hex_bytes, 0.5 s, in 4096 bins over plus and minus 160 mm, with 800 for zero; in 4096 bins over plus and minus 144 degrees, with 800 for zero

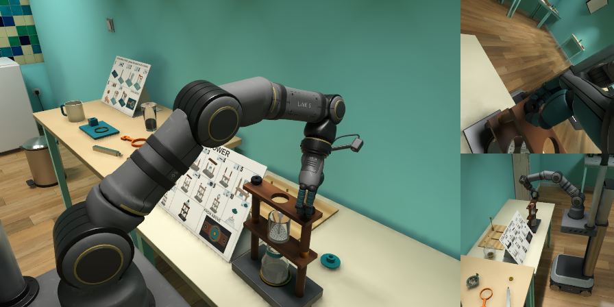R 163 416 584, 0 100 0, -50 0 -87, 19, tips 9 22 104, 18 54 105, 3 53 105. Base. Camera 708, -1 44 90, 100 1 0

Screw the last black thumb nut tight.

7ED7F76F58067F47F9AAB7BE75B81A80F88C81D7FD865812800800800
